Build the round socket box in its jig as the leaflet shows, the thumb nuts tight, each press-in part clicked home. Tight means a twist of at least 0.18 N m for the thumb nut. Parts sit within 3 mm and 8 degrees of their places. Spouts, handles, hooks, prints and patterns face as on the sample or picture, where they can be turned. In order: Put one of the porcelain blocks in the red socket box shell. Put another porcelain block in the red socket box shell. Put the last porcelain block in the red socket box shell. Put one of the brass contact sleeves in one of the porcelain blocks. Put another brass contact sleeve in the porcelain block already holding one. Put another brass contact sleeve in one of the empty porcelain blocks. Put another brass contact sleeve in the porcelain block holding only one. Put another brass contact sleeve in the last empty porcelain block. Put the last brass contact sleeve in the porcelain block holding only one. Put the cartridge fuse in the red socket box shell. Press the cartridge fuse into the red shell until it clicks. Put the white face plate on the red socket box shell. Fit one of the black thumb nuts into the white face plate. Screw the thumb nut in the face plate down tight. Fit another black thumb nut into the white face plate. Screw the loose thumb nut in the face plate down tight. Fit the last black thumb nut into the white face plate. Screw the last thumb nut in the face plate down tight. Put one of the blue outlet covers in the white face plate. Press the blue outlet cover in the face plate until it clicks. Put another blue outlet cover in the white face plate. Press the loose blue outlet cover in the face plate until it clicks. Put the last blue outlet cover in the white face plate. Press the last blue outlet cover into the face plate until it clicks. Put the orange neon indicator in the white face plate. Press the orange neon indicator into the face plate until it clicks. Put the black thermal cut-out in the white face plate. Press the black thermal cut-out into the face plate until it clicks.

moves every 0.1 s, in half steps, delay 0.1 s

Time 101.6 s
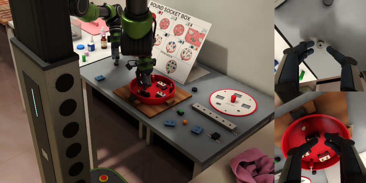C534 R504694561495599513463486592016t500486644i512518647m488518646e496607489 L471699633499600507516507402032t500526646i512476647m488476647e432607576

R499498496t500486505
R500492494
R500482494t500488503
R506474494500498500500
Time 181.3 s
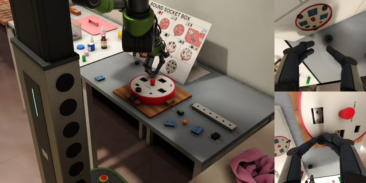C534 R517690584494600495423493437017t500483645i512516646m488517646e497606493 L493692642499600507517507402032t500525645i512476647m488476646e444602590

R496500494508558490500i500490497
R497500495504594493500t500514495
R499500497501620496500
R499500497501628498500
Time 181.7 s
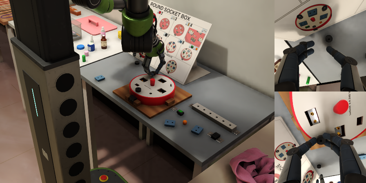C534 R516690583499600500407499463016t500483645i512515646m488516646e496606495 L493691642499600507517507402032t500525645i512476647m488476646e444602590

R501498498500630500500
R501498498500630500500
R500498500498630499500
R500500500497630501500
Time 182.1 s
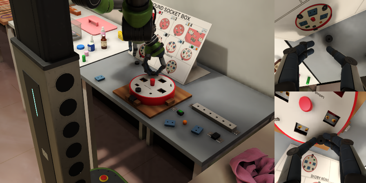C534 R516690583500600501409499542015t500483645i512515646m488516646e496602509 L493692642499600507517507402032t500525645i512476647m488476646e444602590

R501500498499630502500
R501498498499630502500
R499498497499630502500
R499500497499630502500
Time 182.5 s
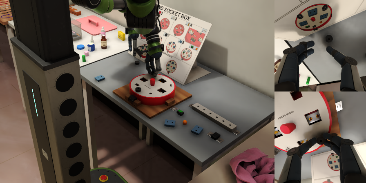C534 R516690583500600501468499595015t500483645i512515646m488516646e500597522 L493692642499600507517507402032t500525645i512476647m488476646e444602590

R499500497499630502500
R501498498499632502500
R501500498501632503500
R501500498502632501500
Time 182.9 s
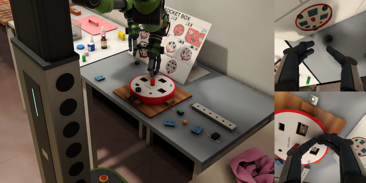C534 R516690583501600500546500589015t500483645i512515646m488516646e506595523 L493692642499600507517507402032t500525645i512476647m488476646e444602589

R499500497502632501500
R499500497501632503500
R499500497503632503500
R501500496504632501500
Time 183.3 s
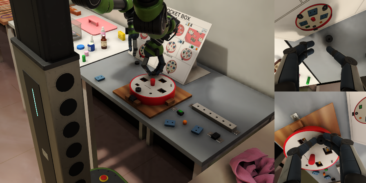C534 R516690584501600499596499527016t500483645i512515646m488516646e507600513 L493692642499600507517507402032t500525645i512476647m488476646e444602589

R501500496502632501500
R501500496502632501500
R499500496504632501500
R499500496504626499500t500511496i500493498m500492498
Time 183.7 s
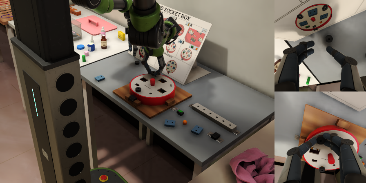C534 R516690584501600498585499448016t500483645i512515646m488516646e503605499 L493692642499600507517507402032t500525645i512476647m488476646e444602589

R499498496504594499500t500504498i500498499m500497499
Rt500499500i500501500m500501500
R501500496502480501500t500499500i500503500m500502500
R501500498502422501500t500498500i500504500m500504500
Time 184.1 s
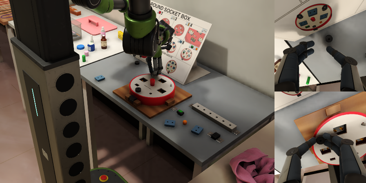C534 R516690584500600499541499409018t500481646i512516646m488516646e499607489 L493692642499600507517507402032t500525645i512476647m488476646e444602590

R501500498502388501500t500497499i500505500m500505500
R500498500502376501500t500496499i500505500
R498496499502372501500m500503501
R500496500502372501500t500498500
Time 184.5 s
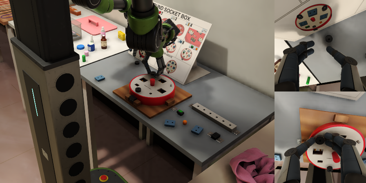C534 R516690583501600499584499446026t500477645i512520646m488521646e502605497 L493692642499600507517507402032t500525645i512476647m488476646e444602590

R501496498499372502500m500502501
R499496497497372501500t500500501i500501501m500501500
R499496497498372499500
R499498497500372500500
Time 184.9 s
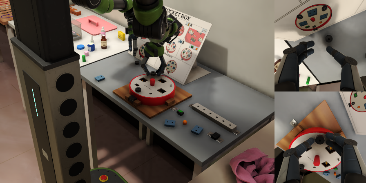C534 R516690583500600500597499524030t500475645i512522646m488523647e507601512 L493692642499600507517507402032t500525645i512476647m488476646e444602589

R499498497500372500500
R499498497498372499500
R499498497498372499500
R501498496498372499500
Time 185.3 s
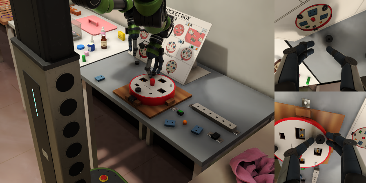C534 R516690583500600501550499587031t500475646i512523647m488523647e506596522 L493692642499600507517507402032t500525645i512476647m488476646e444602589

R501498498498372499500
R501498496498374499500
R499498497500374500500
R499498496500372500500
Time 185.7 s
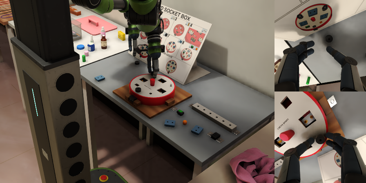C534 R516690584500600500473500596031t500475646i512523647m488523647e501596523 L493692642499600507517507402032t500525645i512476647m488476646e444602589

R499498496501372498500
R501498496501372498500
R501498498501372498500
R501498498501378498500t500505500i500495500m500496500
